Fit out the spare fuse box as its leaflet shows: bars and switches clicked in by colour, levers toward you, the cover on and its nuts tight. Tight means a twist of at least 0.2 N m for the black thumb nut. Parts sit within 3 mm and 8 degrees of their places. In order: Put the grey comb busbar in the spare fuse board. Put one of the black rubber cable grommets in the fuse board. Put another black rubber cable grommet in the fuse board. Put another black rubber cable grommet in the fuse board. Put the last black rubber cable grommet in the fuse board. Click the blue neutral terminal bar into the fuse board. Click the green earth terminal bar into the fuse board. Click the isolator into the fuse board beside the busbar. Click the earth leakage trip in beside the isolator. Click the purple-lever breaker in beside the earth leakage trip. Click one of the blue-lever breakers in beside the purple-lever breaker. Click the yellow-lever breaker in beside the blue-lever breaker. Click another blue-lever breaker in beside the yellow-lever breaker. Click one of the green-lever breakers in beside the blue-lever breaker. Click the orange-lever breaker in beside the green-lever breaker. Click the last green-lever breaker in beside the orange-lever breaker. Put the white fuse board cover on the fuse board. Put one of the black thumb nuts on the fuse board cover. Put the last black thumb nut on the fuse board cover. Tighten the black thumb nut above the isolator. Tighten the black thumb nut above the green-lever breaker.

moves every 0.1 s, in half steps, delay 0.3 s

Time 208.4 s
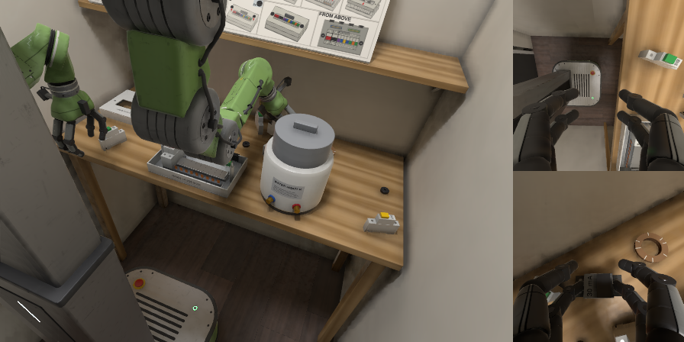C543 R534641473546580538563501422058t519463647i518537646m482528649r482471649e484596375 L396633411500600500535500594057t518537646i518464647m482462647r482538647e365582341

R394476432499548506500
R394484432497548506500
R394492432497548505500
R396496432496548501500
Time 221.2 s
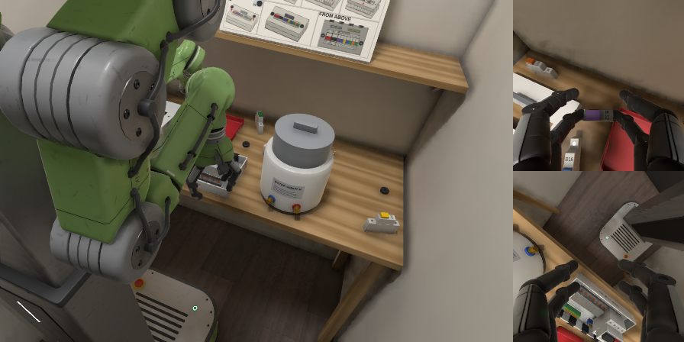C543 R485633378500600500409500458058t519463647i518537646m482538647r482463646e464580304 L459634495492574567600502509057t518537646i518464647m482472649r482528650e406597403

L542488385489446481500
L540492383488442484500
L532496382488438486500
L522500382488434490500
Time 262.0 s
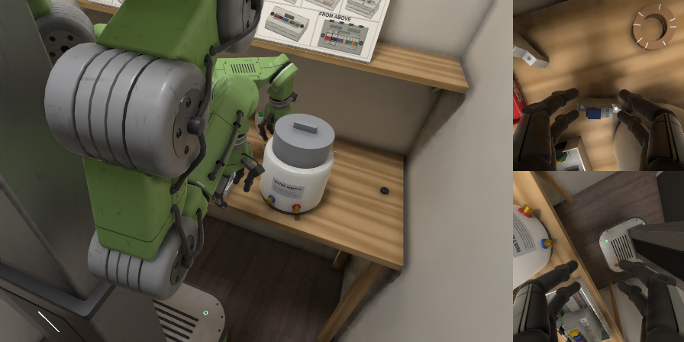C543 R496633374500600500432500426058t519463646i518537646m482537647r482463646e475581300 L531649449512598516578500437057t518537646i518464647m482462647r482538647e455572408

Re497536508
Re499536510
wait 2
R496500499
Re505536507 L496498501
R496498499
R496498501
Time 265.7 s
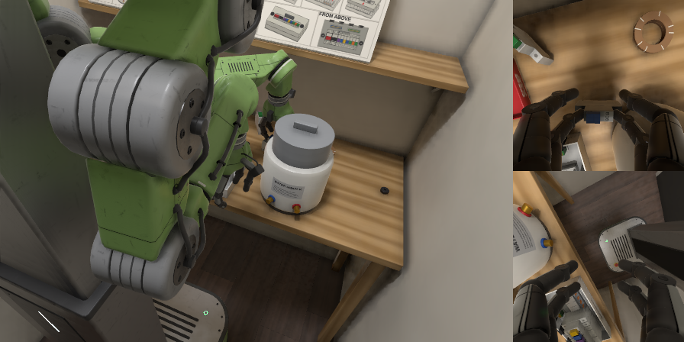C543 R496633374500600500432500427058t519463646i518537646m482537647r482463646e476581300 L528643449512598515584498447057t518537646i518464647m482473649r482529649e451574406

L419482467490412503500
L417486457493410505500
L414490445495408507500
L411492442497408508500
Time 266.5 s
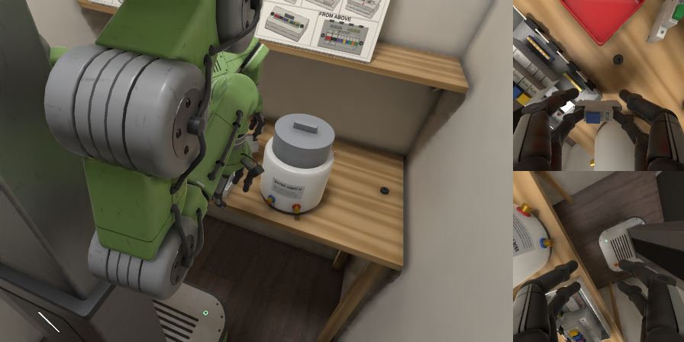C543 R496633374500600500432500427058t519463646i518537646m482537647r482463646e475581301 L497635435495599510582499557057t518537646i518464647m482473649r482529649e429585396

L435510471504456512500
L453514478503468510500
L472520488503480506500
L485524492
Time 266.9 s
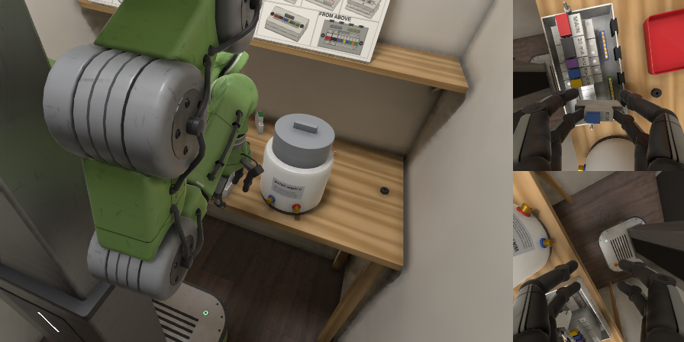C543 R496633374500600500432500427058t519463646i518537646m482537647r482463646e475581300 L479636425485598508546500589057t518537646i518464647m482473649r482529649e418588390

L494522497498498502500
L498516498
L500510500
hold
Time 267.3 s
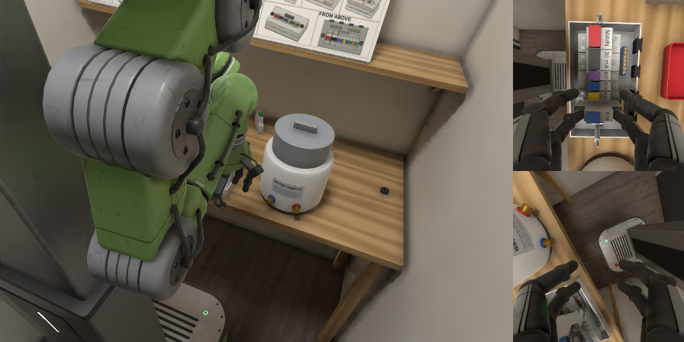C543 R496633374500600500432500427058t519463646i518537646m482537647r482463646e475581300 L473640423480598507535500594057t518537646i518464647m482473649r482529649e416590389

L498500500
hold
hold
hold
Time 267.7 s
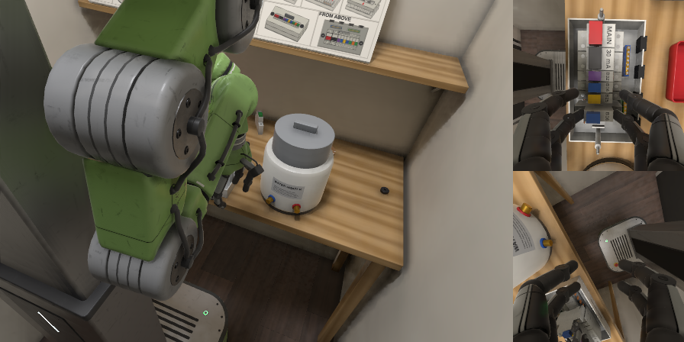C543 R496633374500600500432500427058t519463646i518537646m482537647r482463646e475581300 L473642423480598507535501594057t518537646i518464647m482473649r482529649e416591389

hold
hold
L500500500
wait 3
L496504501502500500500
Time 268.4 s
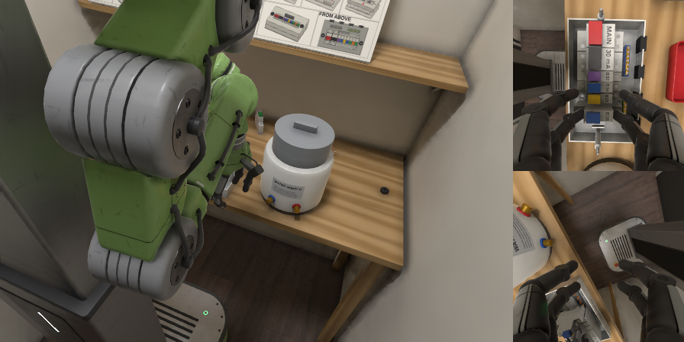C543 R496633374500600500432500427058t519463646i518537646m482537647r482463646e475581300 L473642423480598507535501594057t518537646i518464647m482473649r482529649e416591389

L492508501
L492510501
L496510501
L498510500
L498508500
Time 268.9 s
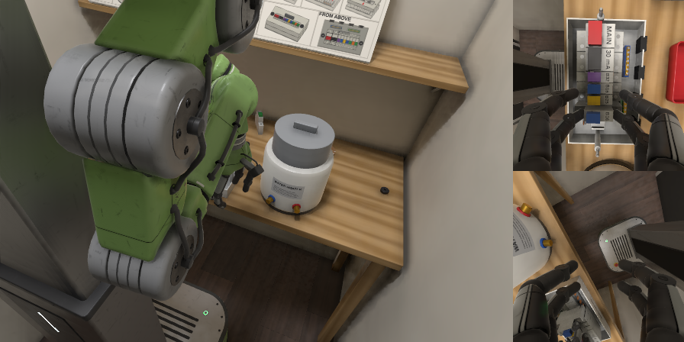C543 R496633374500600500432500427058t519463646i518537646m482537647r482463646e475581300 L473643423480598507535500594057t518537646i518464647m482473649r482529649e415592389

L498510500
L500510500
L500512500
L498516498
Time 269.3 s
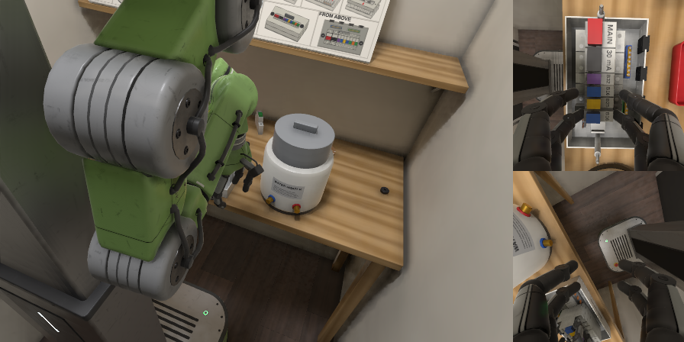C543 R496633374500600500432500427058t519463646i518537646m482537647r482463646e475581300 L472645424480598507535500594057t518537646i518464647m482473649r482529649e415593389

L496518499
L496520501
L494520501
L494518501500500502500
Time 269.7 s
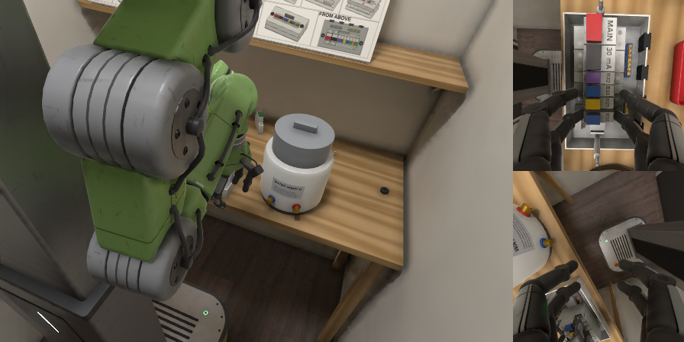C543 R496633374500600500432500427058t519463646i518537646m482537647r482463646e475581300 L473647423481598507535500594057t518537646i518464647m482473649r482529649e415593389

L496512499
L496504501
L498500500
L498496498
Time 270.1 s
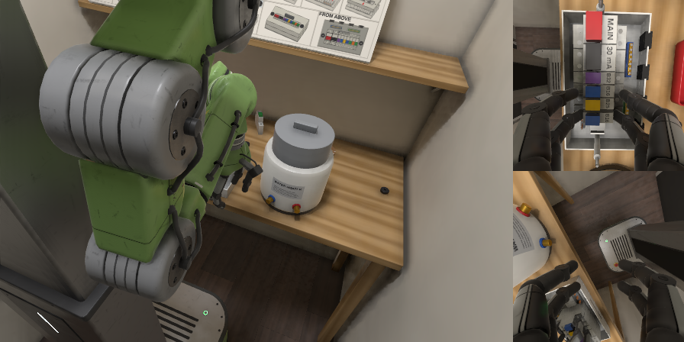C543 R495633373500600500432500427058t519463646i518537646m482537647r482463646e475581300 L473647424482598508535499594057t518537646i518464647m482472648r482528649e414594389

L498496498
hold
hold
hold
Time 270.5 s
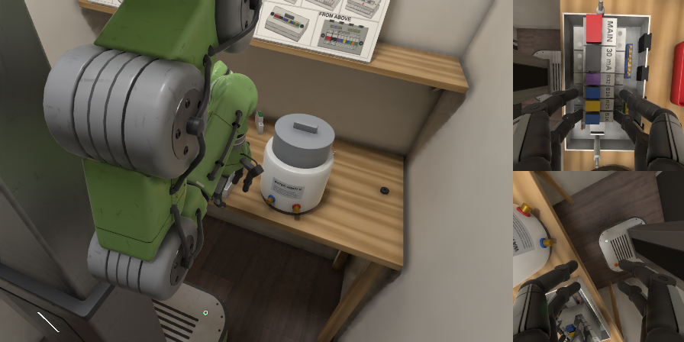C543 R496633374500600500432500427058t519463646i518537646m482537647r482463646e475581300 L472647424480598508535500594057t518537646i518464647m482472649r482529649e414593388

Lm500487500r500511500
Lm500484500r500516500
Lm500484500r500516500
Lm500492499r500507499
Lm500501498r500498498
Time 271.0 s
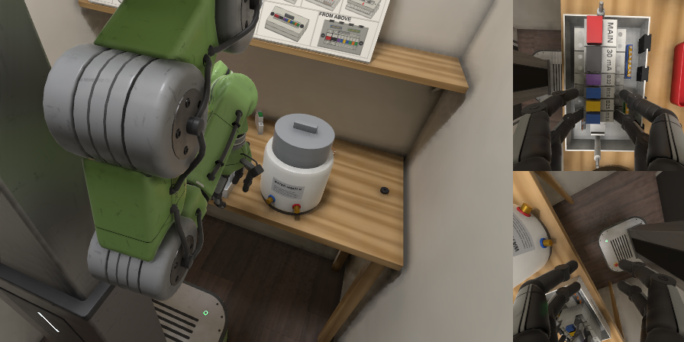C543 R496633374500600500432500427058t519463646i518537646m482537647r482463646e475581300 L472646424480598508535500594057t518537646i518464647m482469649r482531649e414593389

Lm500504498r500495498
Lm500504498r500496498
Lm500502499
hold
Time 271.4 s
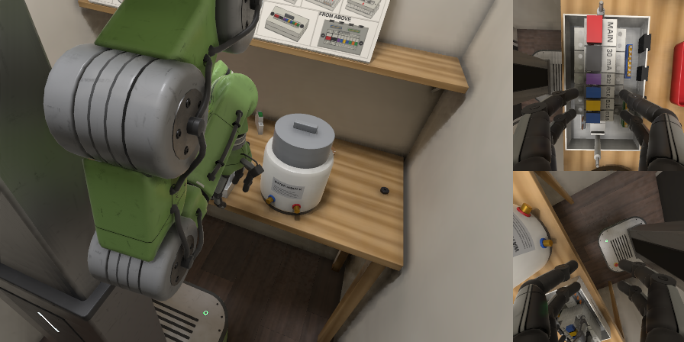C543 R496633374500600500432500427058t519463646i518537646m482537647r482463646e475581300 L472646423480598508535500594057t518537646i518464647m482459648r482541648e415593389

hold
Re496508503 L500486500
R500500498 L496470501
L475458508502502502500
R500500498e496510503 L448456515505506507500
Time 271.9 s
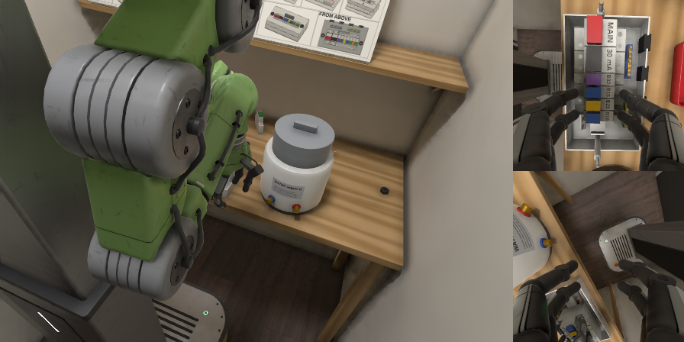C543 R496633374500600500432500426058t519463646i518537646m482537647r482463646e475581301 L472646424480598508535500594057t518537646i518464647m482462647r482538647e415593389

Re496506503 L417466526506510511500
L396480535508512515500
L385492540508514517500
L381496541510514517500
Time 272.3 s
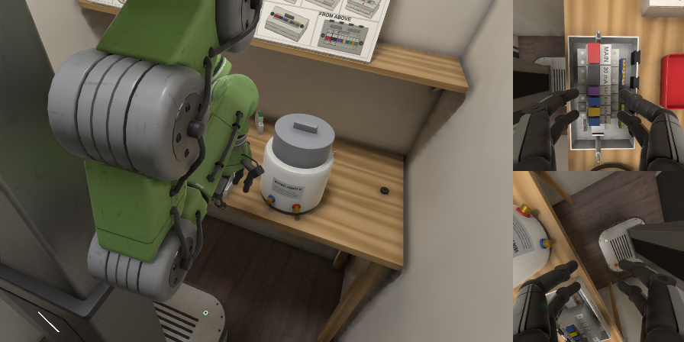C543 R496633374500600500432500427058t519463646i518537646m482537647r482463646e475582301 L463637427477597511539498592057t518537646i518464647m482462647r482538647e409589387

L383500541510512517500
L383502541510512517500
L383502541509512519500
L383504541509512519500
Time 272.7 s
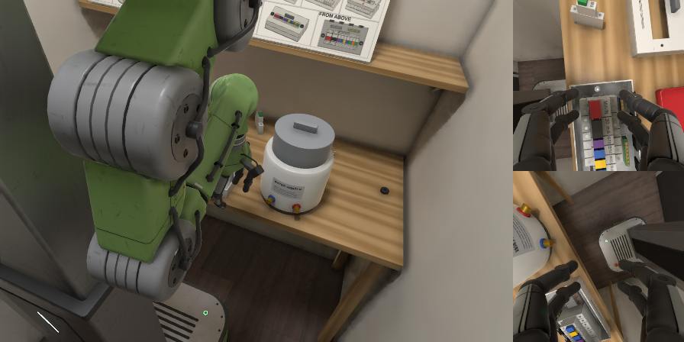C543 R496633374500600500432500427058t519463646i518537646m482537647r482463646e475582301 L439636435469593520547497588057t518537646i518464647m482462647r482538647e395588380

L385504540511512519500
L388506540510512517500
L400506534508510517500
L415508530508508515500
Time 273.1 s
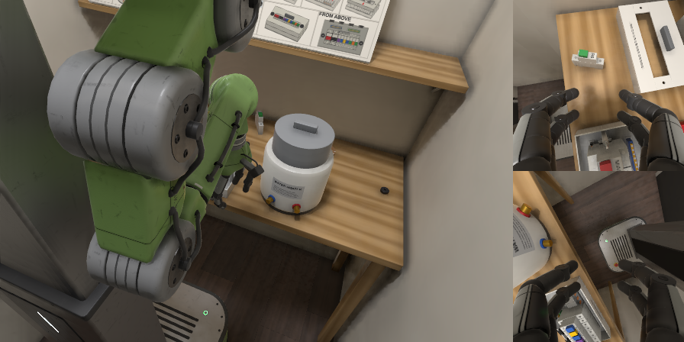C543 R496633374500600500432500427058t519463646i518537646m482537647r482463646e475582301 L415636444461588528555498583057t518537646i518464647m482462647r482538647e387588371

L433512526508506513500
L446516520505504509500
L463520513503504508500
L479520509
